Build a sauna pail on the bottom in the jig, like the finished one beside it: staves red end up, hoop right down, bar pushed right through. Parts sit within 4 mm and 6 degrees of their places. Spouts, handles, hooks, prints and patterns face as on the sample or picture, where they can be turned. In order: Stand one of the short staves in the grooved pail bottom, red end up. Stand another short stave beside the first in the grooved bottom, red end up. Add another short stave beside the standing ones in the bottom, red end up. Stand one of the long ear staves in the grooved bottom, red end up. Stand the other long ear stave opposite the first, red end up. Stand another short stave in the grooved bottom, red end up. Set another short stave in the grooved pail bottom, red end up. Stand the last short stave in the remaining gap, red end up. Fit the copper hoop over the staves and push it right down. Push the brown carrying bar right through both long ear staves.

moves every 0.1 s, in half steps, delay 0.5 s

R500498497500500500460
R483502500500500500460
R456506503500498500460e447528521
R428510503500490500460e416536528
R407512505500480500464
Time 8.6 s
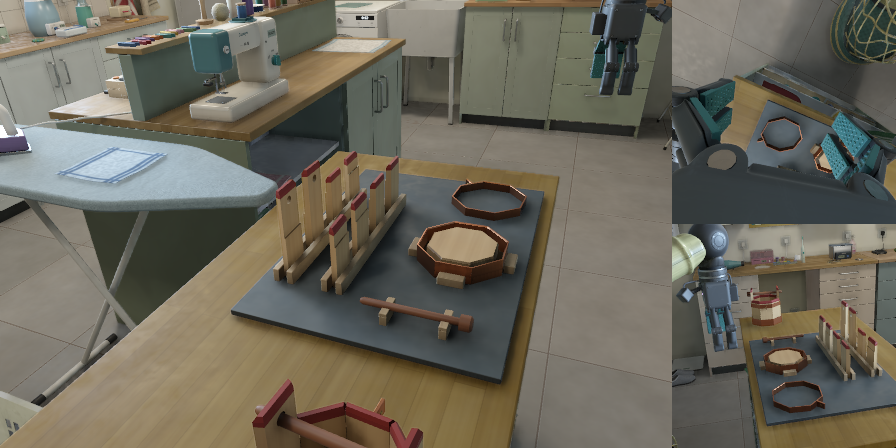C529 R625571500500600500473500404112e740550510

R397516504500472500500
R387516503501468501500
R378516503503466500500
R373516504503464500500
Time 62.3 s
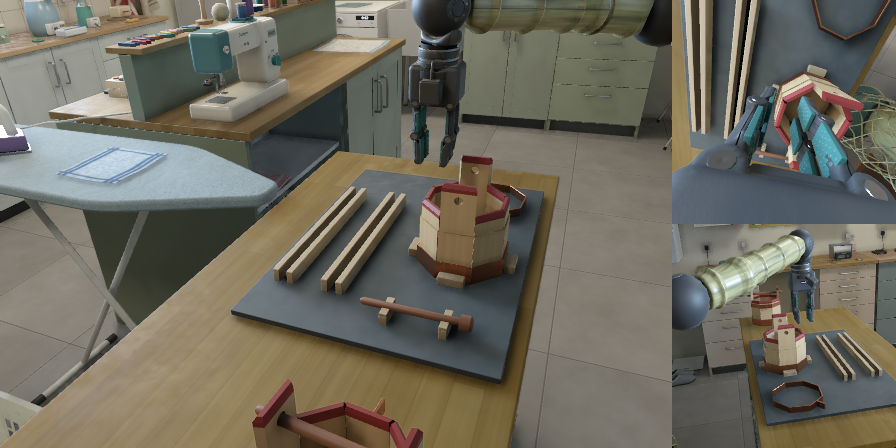C529 R538584465500600501591500459030e648540509

R548556598501470499500
R549556596501456499500
R551554592500446500500
R553552589500436500500
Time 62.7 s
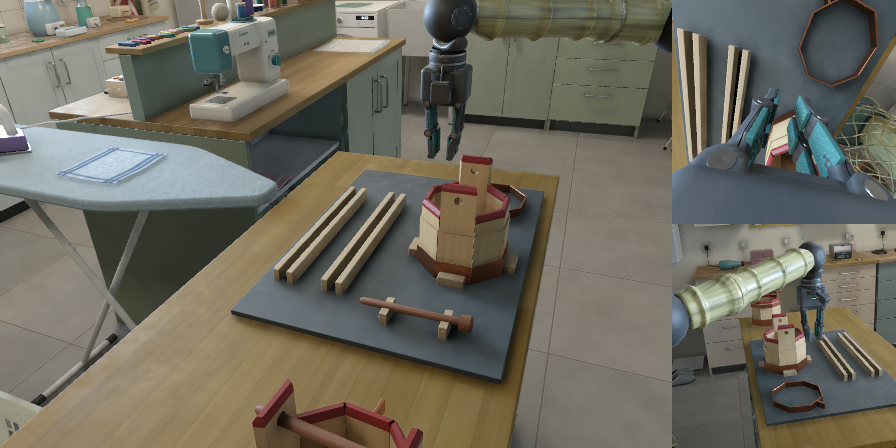C529 R547593488500600500592500460022e663545514

R549546574501438501500e550520506
R540536554501450501500e540522505
R526522530500468500500
R510508510
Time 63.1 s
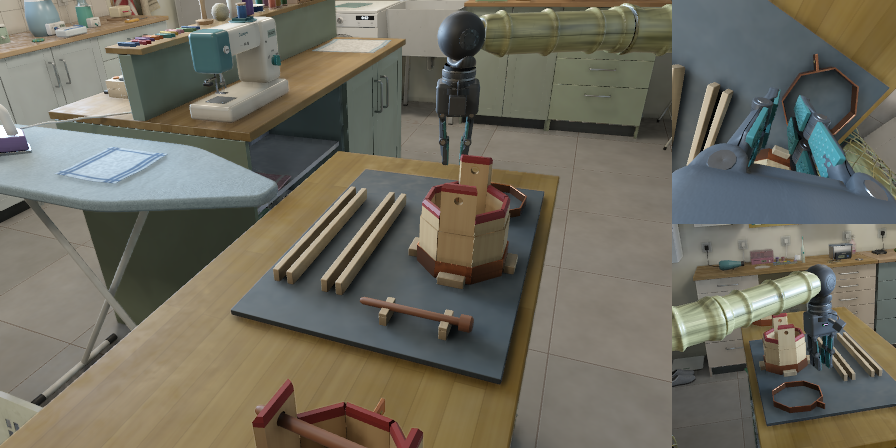C529 R557605510500600500599500485022e676551517

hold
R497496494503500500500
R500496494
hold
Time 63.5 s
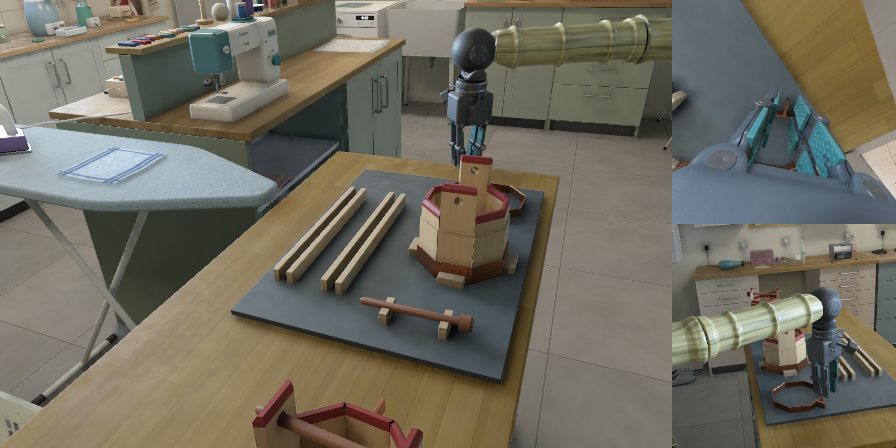C529 R567614525500600499597500525022e687555518

R490498490
R472498477
R461500469500498500500
R459502467
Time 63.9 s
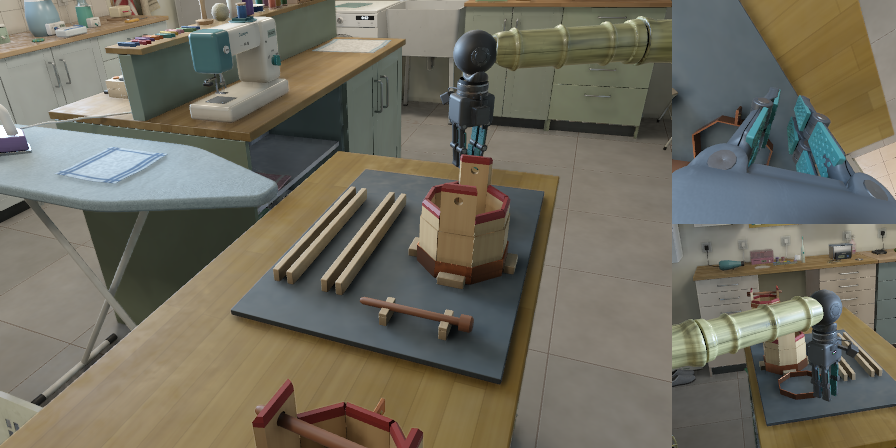C529 R567615525500600500596500528022e688556519

R471500475500498500500
R487498488
hold
hold
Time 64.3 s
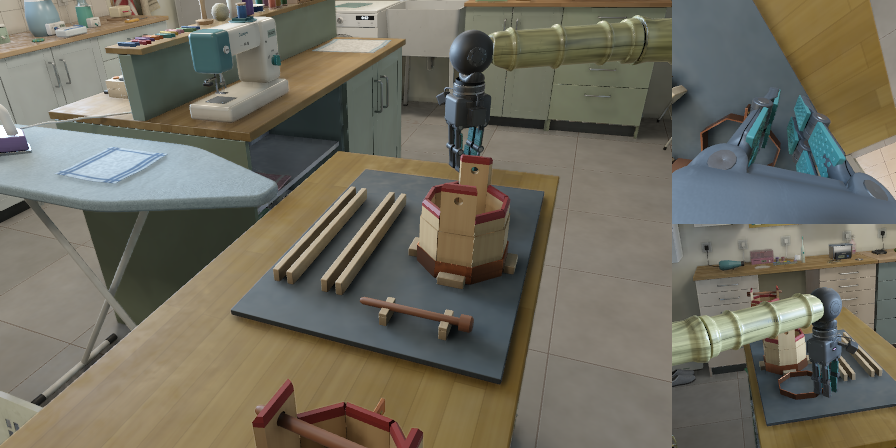C529 R564614522500600500596500528022e686555518

hold
hold
R499498499
hold
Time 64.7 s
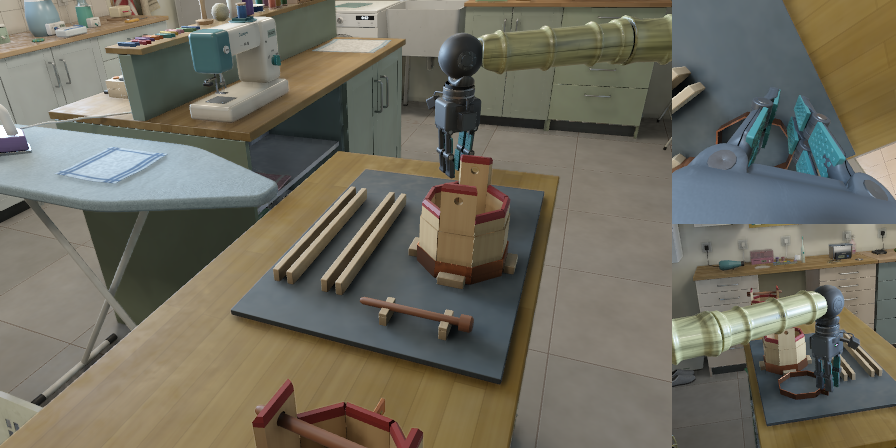C529 R559615518500600500596500529022e680554518

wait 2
R484514485
R471532473
R474546475
R485546486500498500490
R497532494
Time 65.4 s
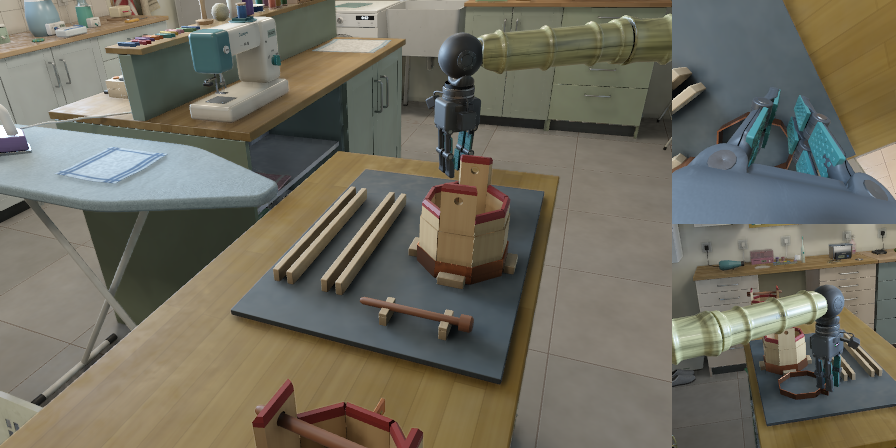C529 R559615518500600500596500529022e679554518

R500516497500500500479
hold
hold
R501500499
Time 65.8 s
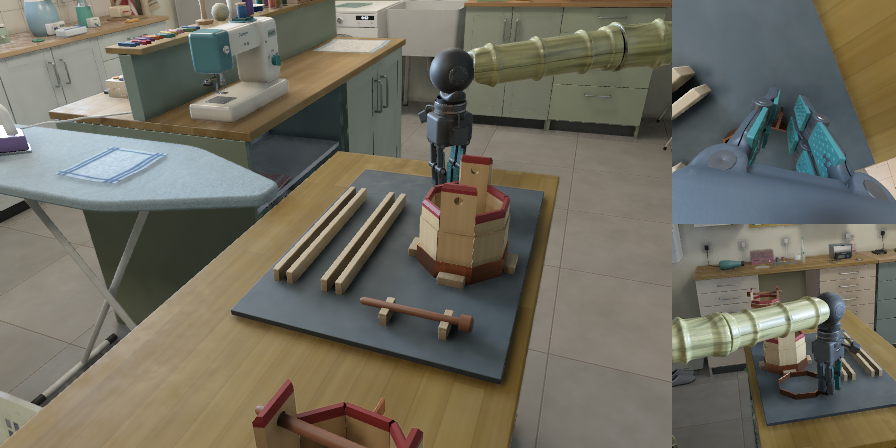C529 R554622514501600500596499530022e675555517

R501496499
R501474501500504500500e507502501
R503444503500512500500
R510412510500530500500
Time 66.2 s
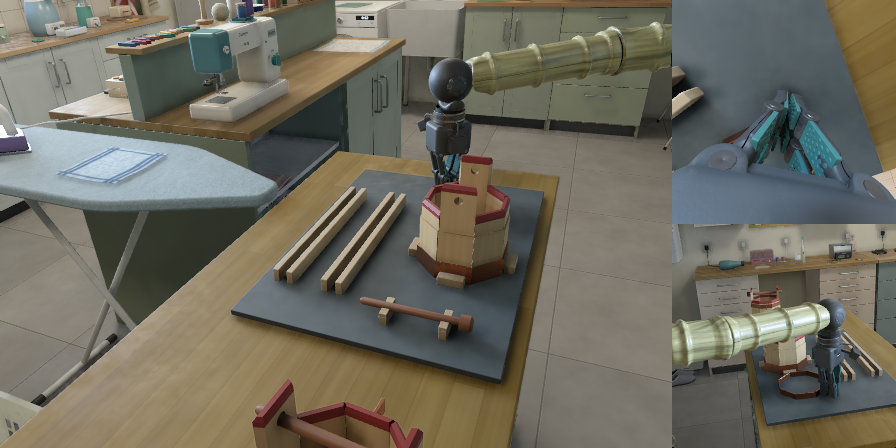C529 R554626514501600500595500530003e674556517

R520390516500548500500
R529382519500558500500e526478502
R534382513500562500500
R537384499499568499500
R538384481499574499500
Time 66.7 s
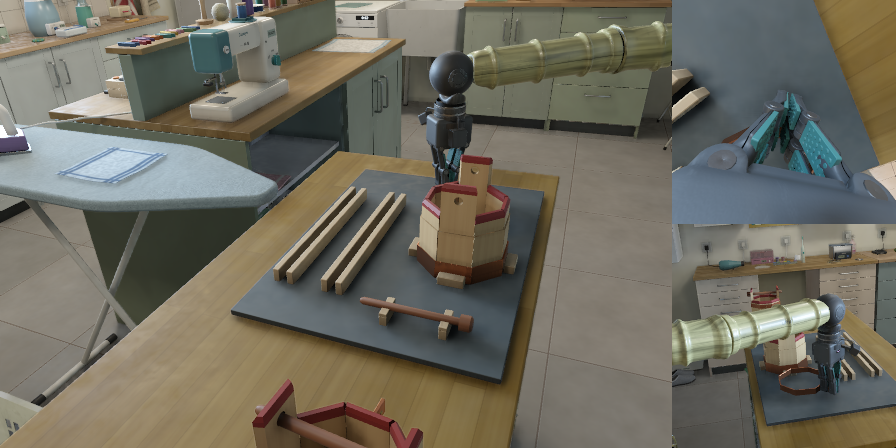C529 R554620514500600500597500526003e675556517

R537396455500578497500
R533410430500580497500e513482498
R528432406499578499500e504490498
R524454390499576499500
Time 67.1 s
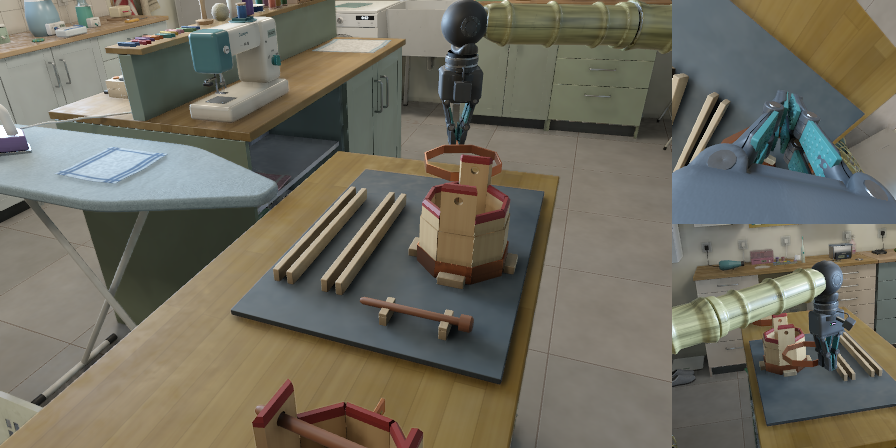C529 R560597518499600501599501486003e680550518

R518472379499570499500
R512490374499564499500
R508502372497558500500e476490496
R502510373497554500500e470490497
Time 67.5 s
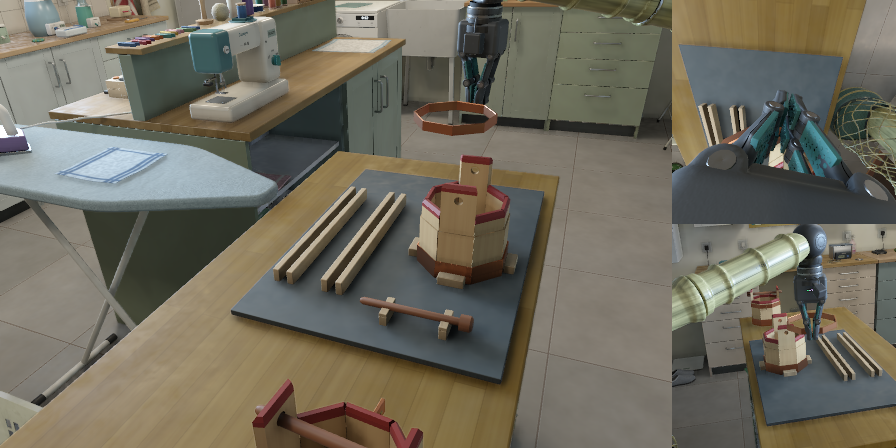C529 R568574510500600501575501434003e685545517

R501518374497552500500e462488494
R499524376499550499500e453486491
R498528377499548501500e447488489
R497530384499546501500
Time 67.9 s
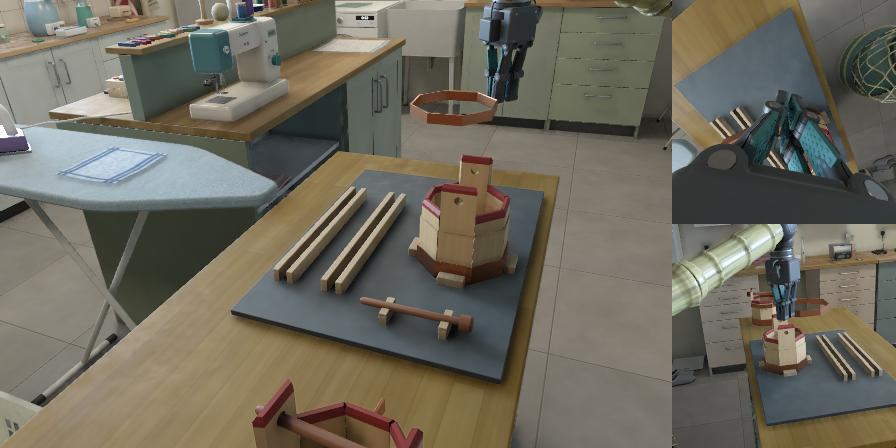C529 R572568486501600501531501405003e684542517

R497528407499542501500
R497522434497534500500
R499518463497520500500
R500518486
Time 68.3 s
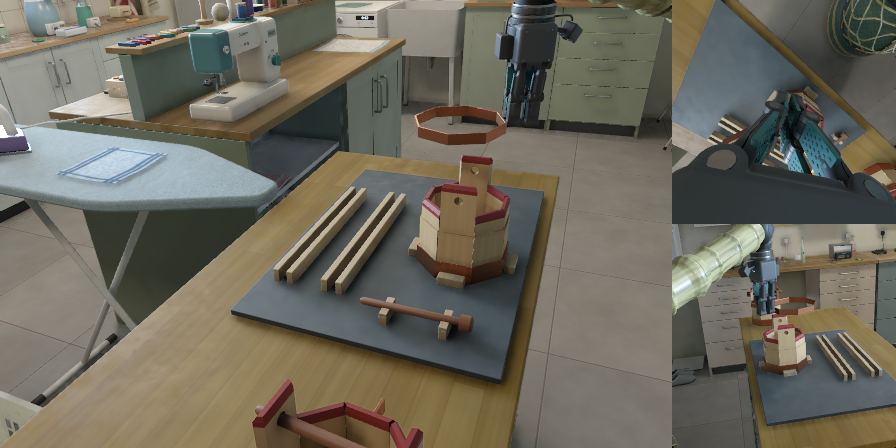C529 R573571460501600501492501400003e676539516

R500512497
hold
R500500497501500501500
R500498497
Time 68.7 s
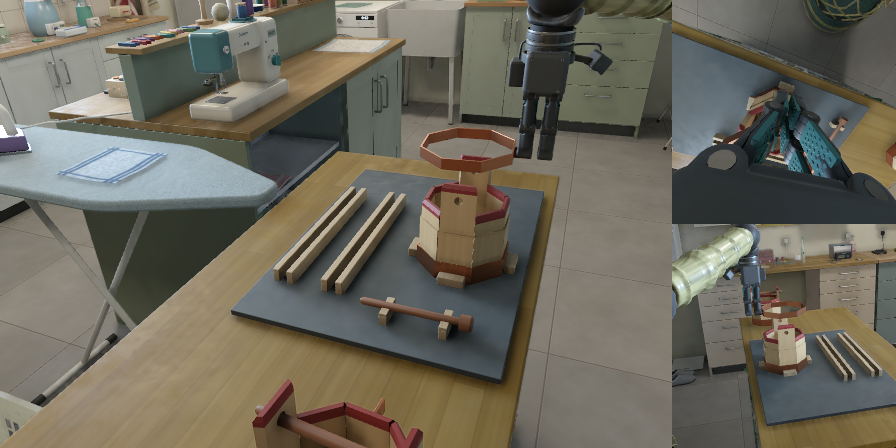C529 R572577440501600501462501408003e666536513

R499500499
R500508500
R501520499
R501528499500500503500e503516503
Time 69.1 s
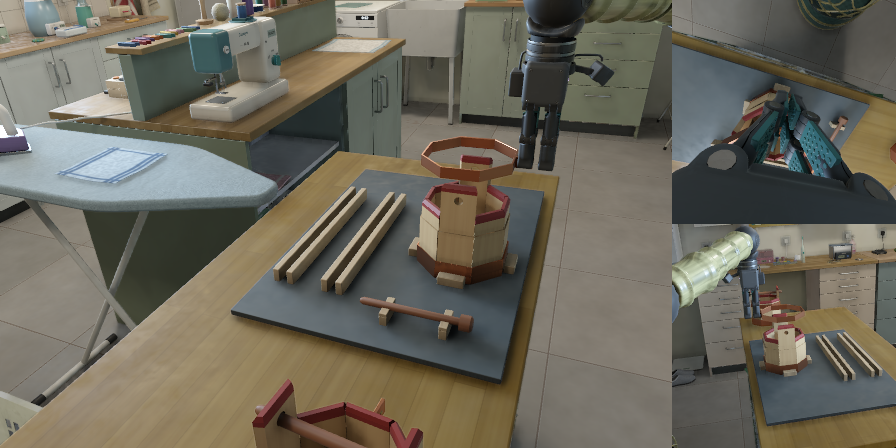C529 R572579439501600500459500409003e665536513

R501532499e500522503
R501538499e503516503
R501544499500500500500e503514503
R500542500498502496500e496516502
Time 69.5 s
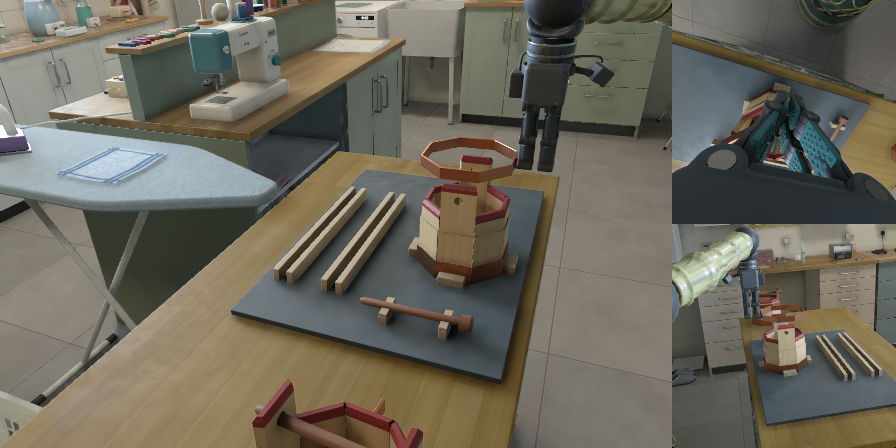C529 R572580439501600500459501409003e665536513

R499536501497502492500
R497528500494500489500
R499520499495500487500
R499516499495500490500
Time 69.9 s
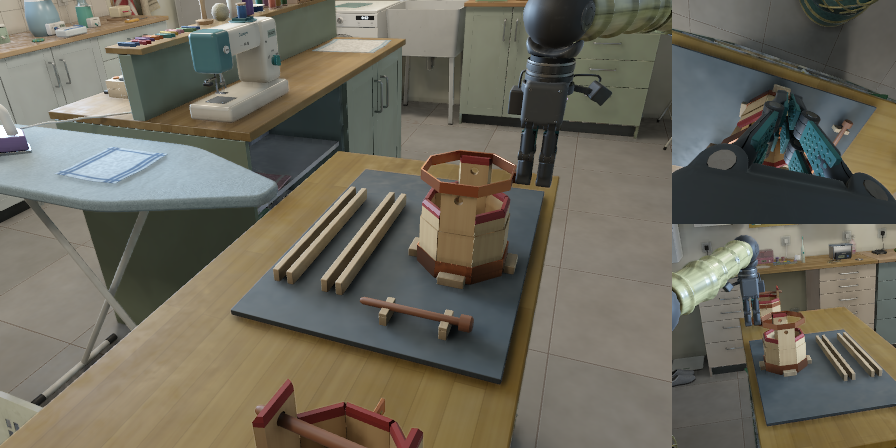C529 R572587438500600500459500409003e666540514

R499518499498500493500
R501514499498500496500
hold
hold
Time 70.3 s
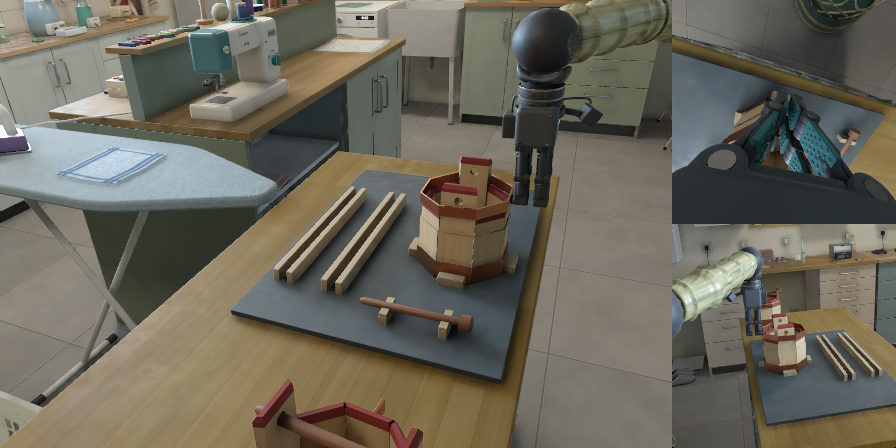C529 R572595439505600498459500409003e664542514

hold
hold
R500516500
R500524500498500496500
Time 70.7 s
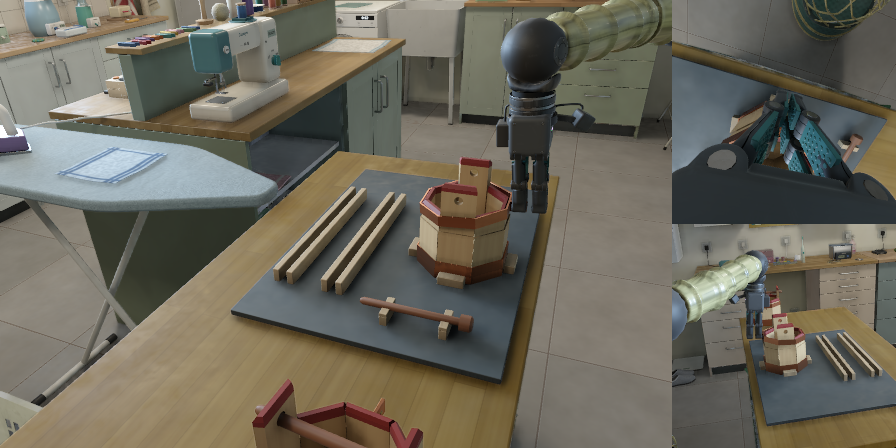C529 R572598438509600496459500409003e662543514

R500528500497500494500
R499524501497502494500
R500516503
hold
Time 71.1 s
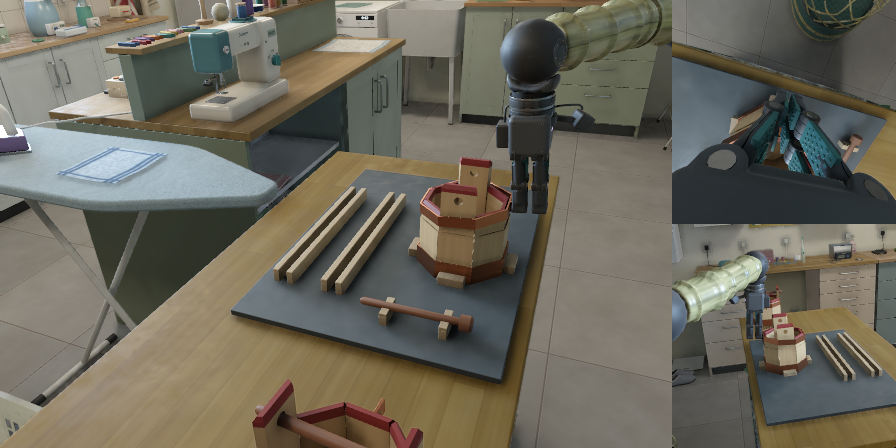C529 R572598438509599496459500409003e663543514

hold
R500508500
R500508500498502496500
R499506501496502493500
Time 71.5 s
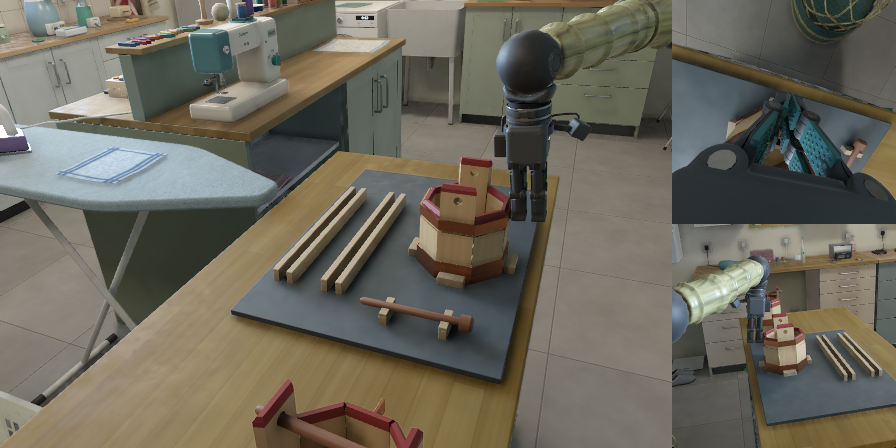C529 R572602438511599496459501409004e662544513

R497504500494502489500
R497504500495502490500
hold
hold
R500506500499500499510
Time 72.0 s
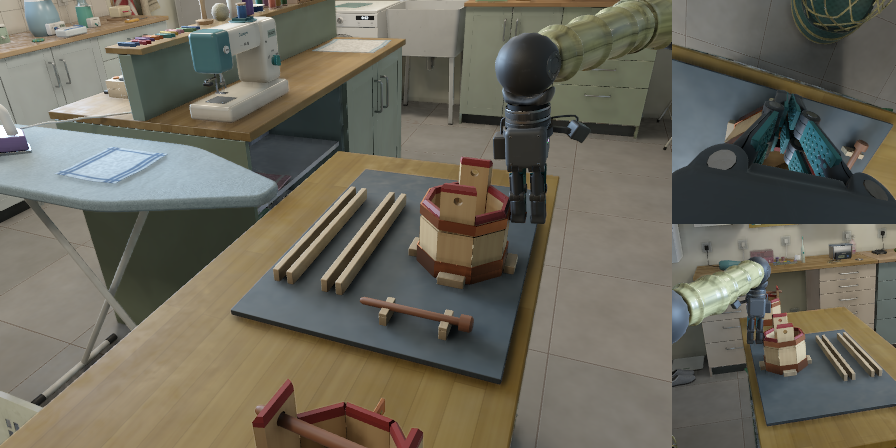C529 R572602438512599495459501409003e661544513

R500506500499502499508
hold
R500498500
R500494500
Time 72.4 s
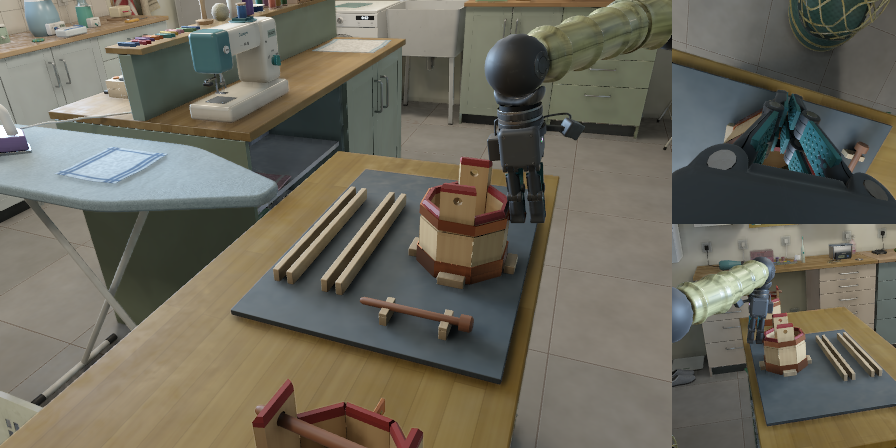C529 R571602438517598493459501409003e660544513

R500472500e499500499
R500442500
R494410503497508500500
R485390510496518499486e504464496
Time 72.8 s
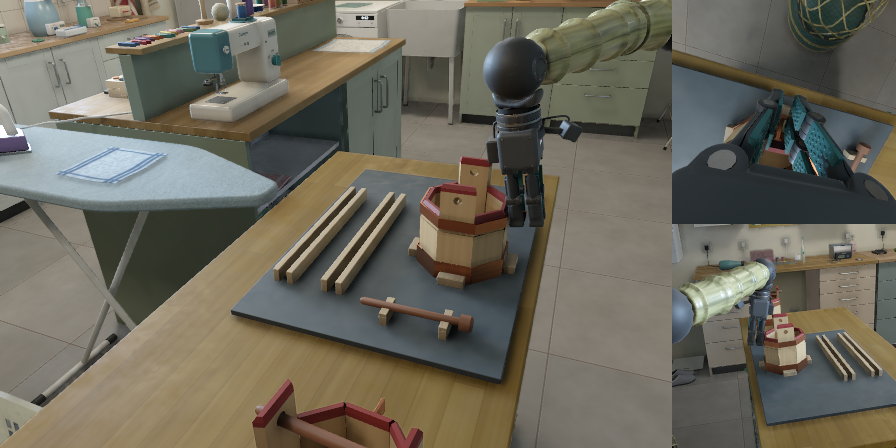C529 R571603439518598492458501409014e660544513

R465390528494528497500e496470493
R443408548493534496500e484474491
R423440567491538495500e479482491
R413474577493542493500e469494490
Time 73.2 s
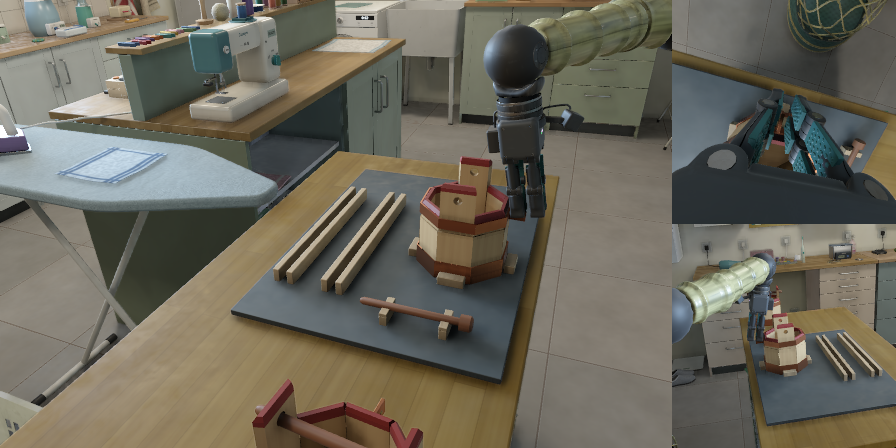C529 R571597439518598492458500409014e660543513

R410508580493542493500e463508490
R412536582493540493500
R422564577491540492500
R438580565493538490500e472532495
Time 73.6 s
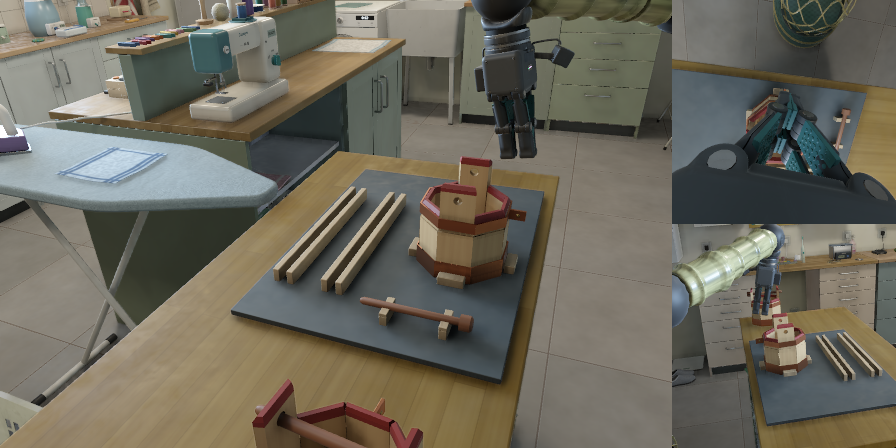C529 R564575445517597485442497419000e659536511

R470588546494534492500e492536503
R498584526496528493500e513532510
R514564505498518496500e520524511
R515542492500508500500e519518509
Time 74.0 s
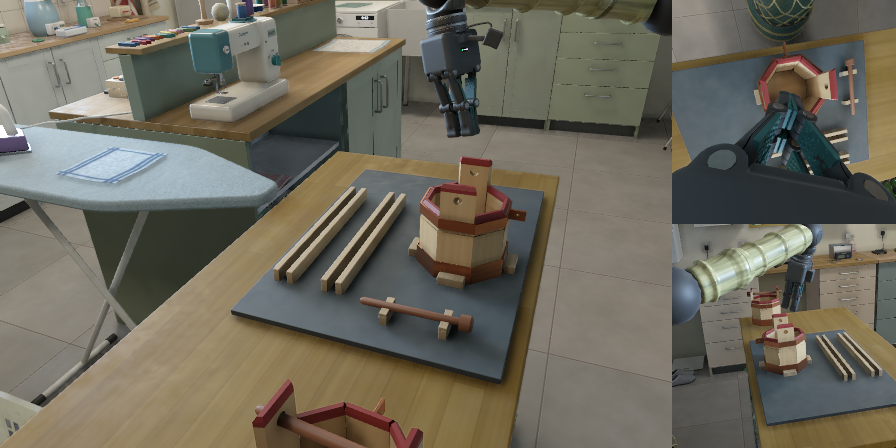C529 R546574462516595473420497440000e652536509

R507520493e511510505
hold
R501500499
hold
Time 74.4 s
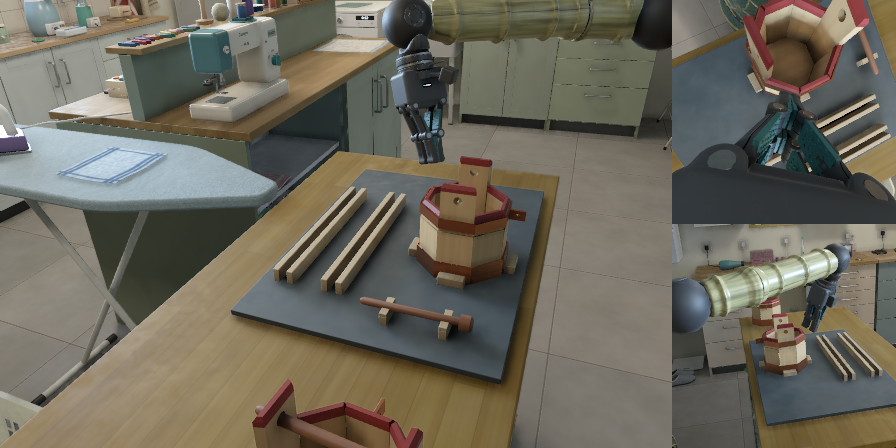C529 R538592473515592464408500461000e649543509

hold
hold
R501512496
R504524493501500499500
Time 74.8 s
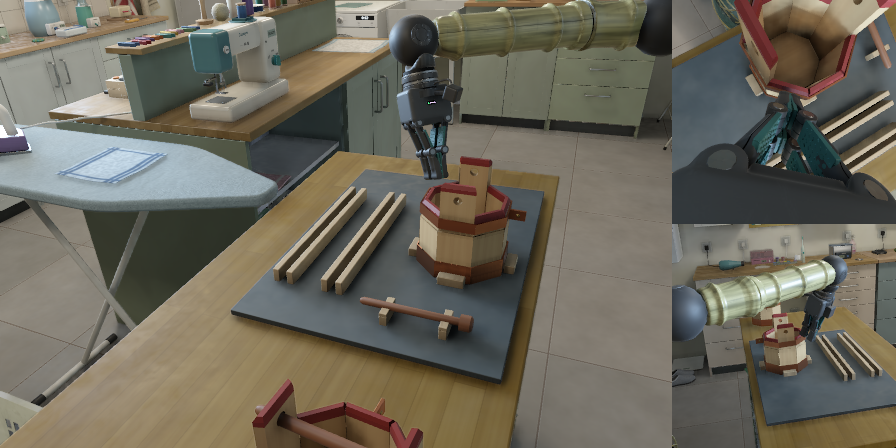C529 R540597472514592463406500465000e651545510

R504526493
R501522496
R503526497
R503528497
hold
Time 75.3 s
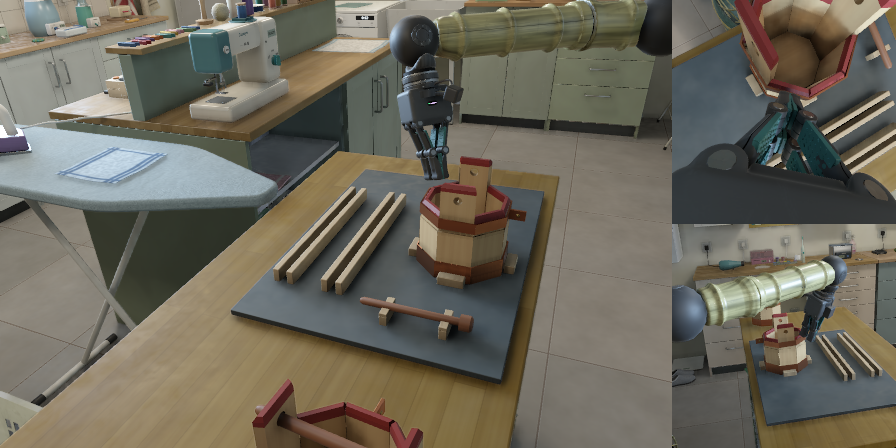C529 R540598472514592463406500465000e652545511

R501522496
hold
hold
R496496504e500502500
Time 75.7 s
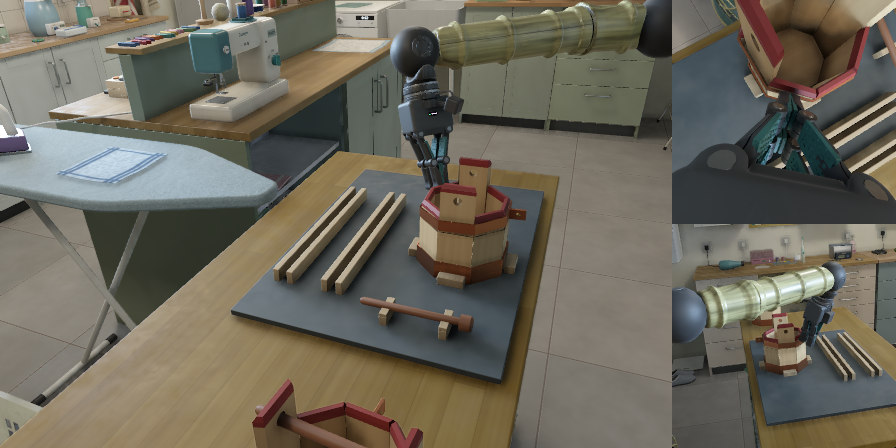C529 R541602471514592464406501465000e652546511

R493474513e499494499
R493450510503498503500e501486499
R499434501503496506509
R502418483509490514500
R507412463515480522500
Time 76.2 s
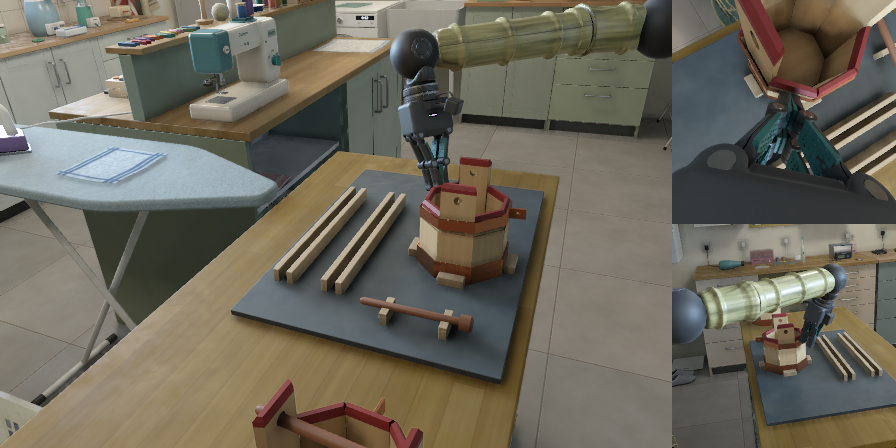C529 R541603471514592462406500465000e652547511

R521430434523468530500e533472506
R537462414531460537500e544486511
R558500412539452543500e557498515
R577528421545446543500e570510519
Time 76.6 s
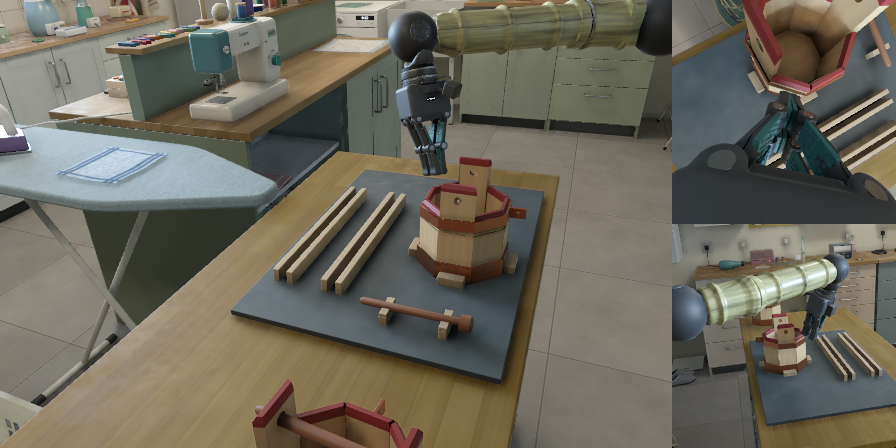C529 R540594473513593465407499463000e652544510

R593544434545450537500e577518520
R596550442542456529500e567520516
R583548444532468519500e541518509
R565544446523478511500
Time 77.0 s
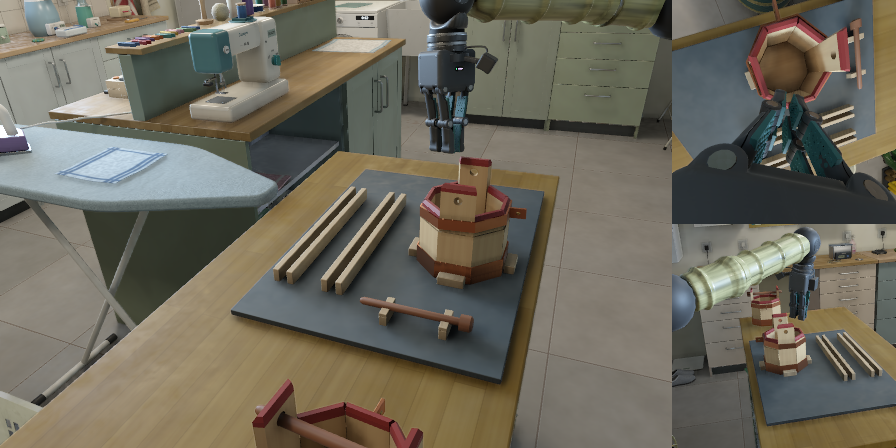C529 R544580461498598482419488443008e658538512

R536538462513488504500
R512530481504496501500
R501518493
hold
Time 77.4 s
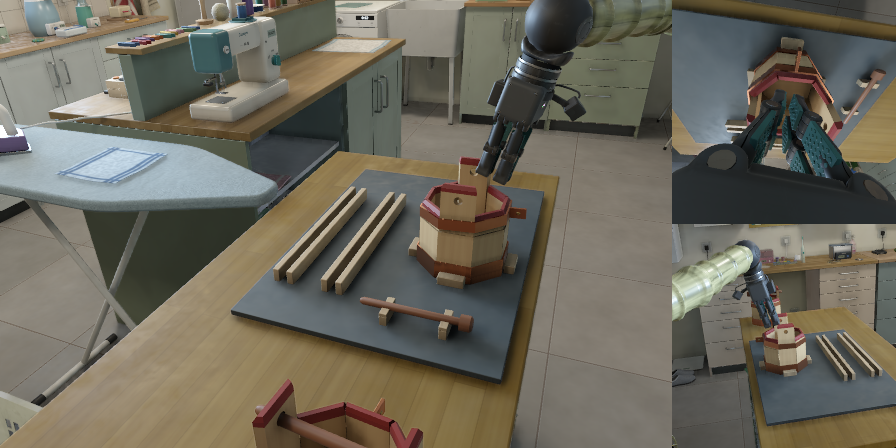C529 R562588447472595510448493415008e673541516

hold
hold
R497512503
R495524506
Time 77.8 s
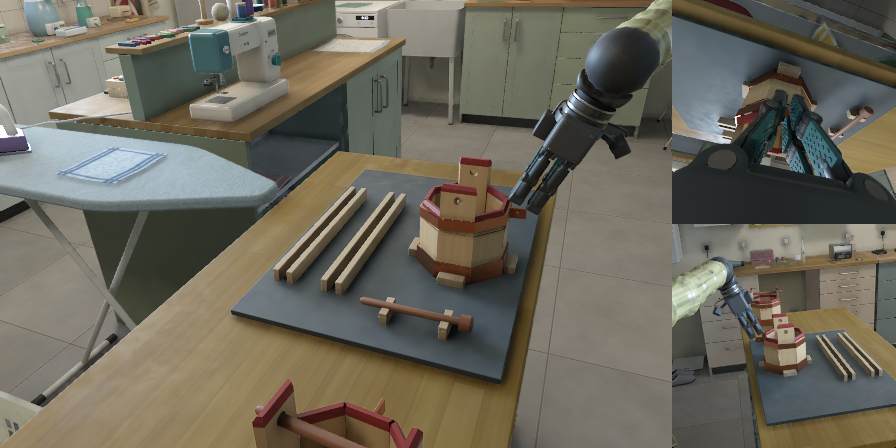C529 R571596438464592517458501409008e675543516

R494526503
R497522500
R499526501
R499526501500500497500
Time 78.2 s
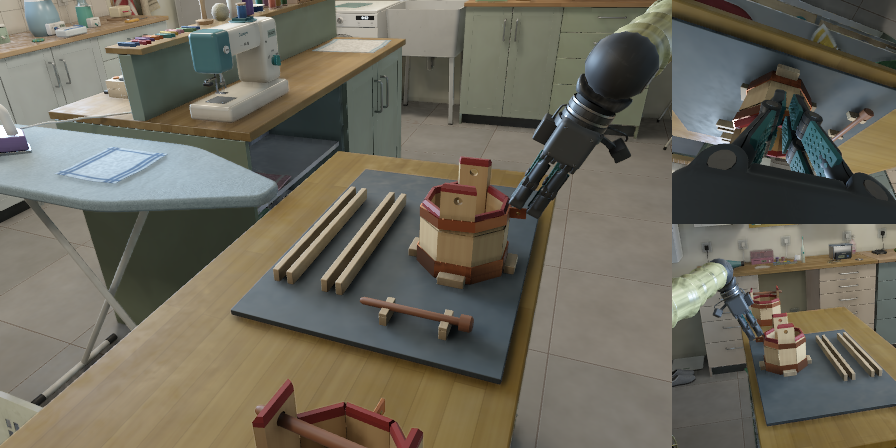C529 R571597438465592517458500409008e675543516

R499522501
hold
hold
R506498497
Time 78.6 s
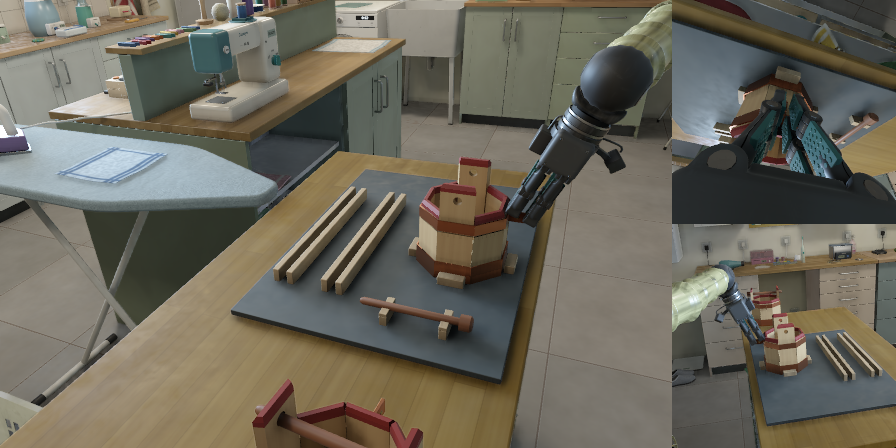C529 R571602439464592517458500409008e675544516

R511476494497500494540
R511454494498500496540e507488501
R508440494497500494540e501484499
R493430502494500486540e484476493
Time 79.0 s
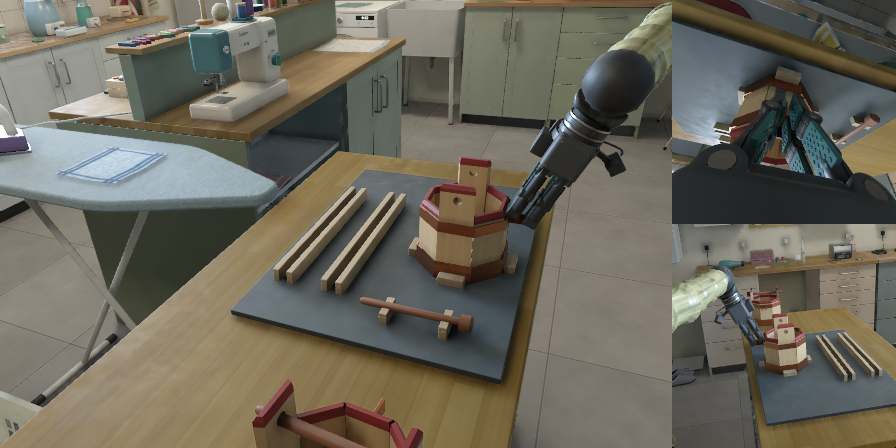C529 R571602439463591517458500409008e675545516

R472422512489500476524
R444434530486498468500
R422454542485500466500
R411482542486500468500e419484478
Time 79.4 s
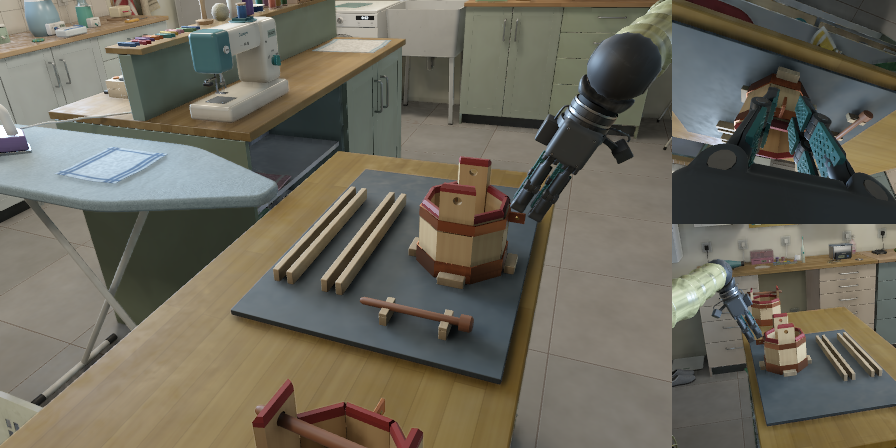C529 R573596438465592516458500409036e676543516

R413504534489500473500e416494475
R438518516494500483500e440500482
R466524501498500493500
R489532497
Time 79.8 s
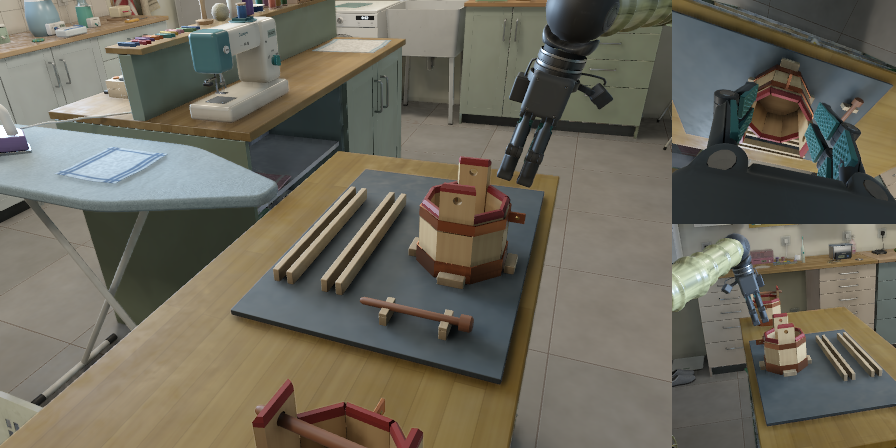C529 R565582443483598508459500409072e670537514

R497538497500500500517
R501530501
R502516504501500501520
R504506504
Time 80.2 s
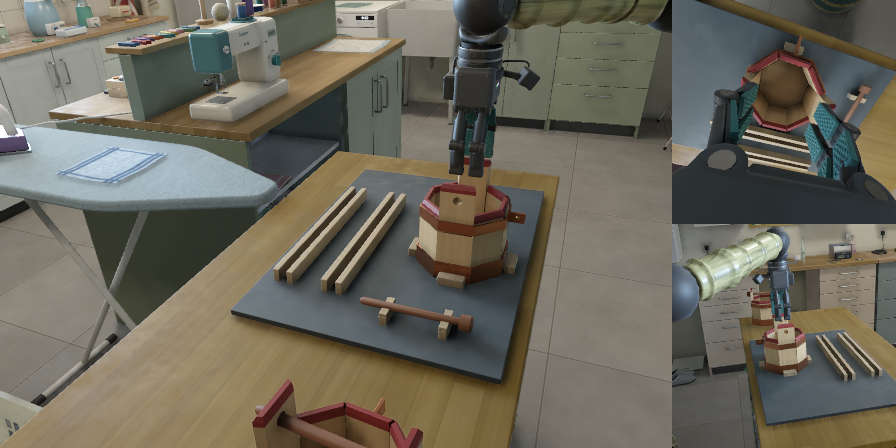C529 R549583448501600500459500409072e654534509

R504504504
R502504504500500500500
R500504500500500500487
R500500500
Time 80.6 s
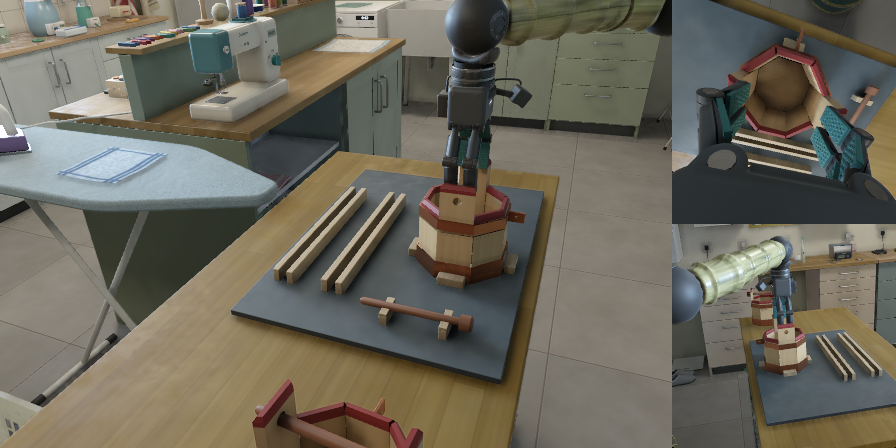C529 R548589448501600500459501409090e652536509

R501496499
R501490499
R499484499
R499478499e500498500
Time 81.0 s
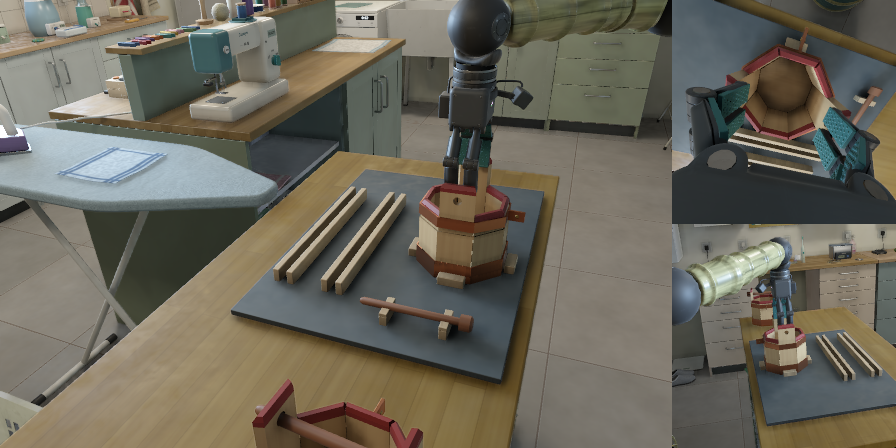C529 R549590449500600500459501409095e653536510

R500478497e500498500
R501486499
hold
hold
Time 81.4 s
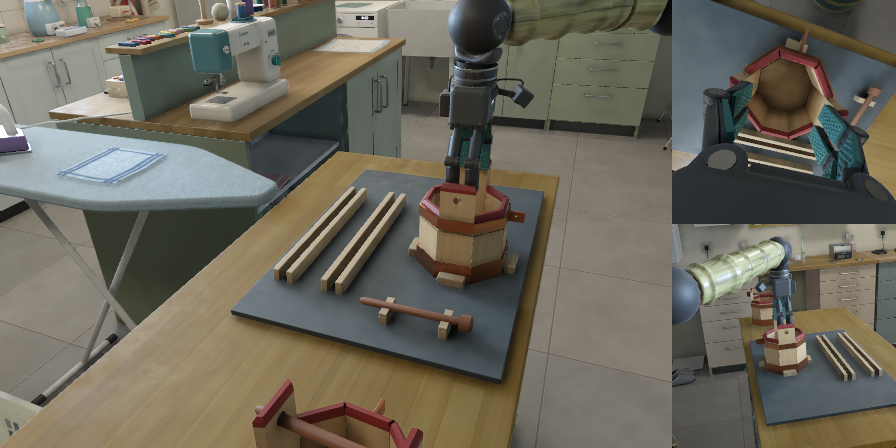C529 R549589449500600501459501409083e653536510

hold
R497482500501494499500
R489464500503486497500
R458468498508464494500e448482476
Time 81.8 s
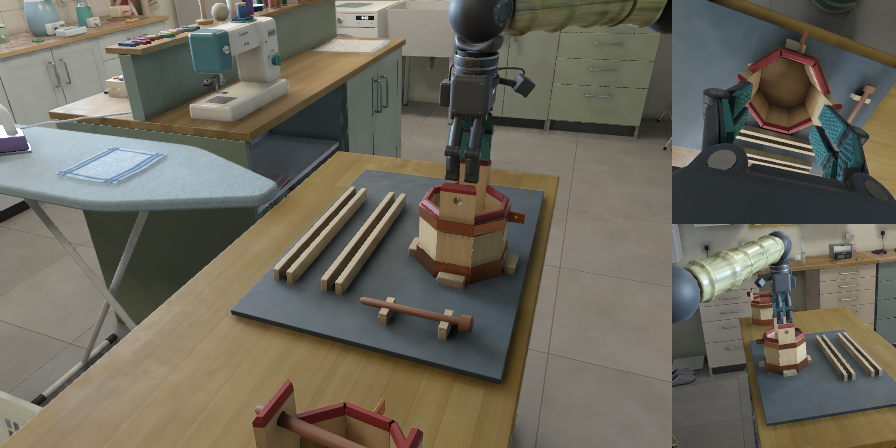C529 R549585449500600500459501409083e653535509

R423486494515440490460e410484459
R403512480518424484460e384486442
R401530465519416480460e381480431
R426540444518412475460e390464424
R457542426518412473460e407448421
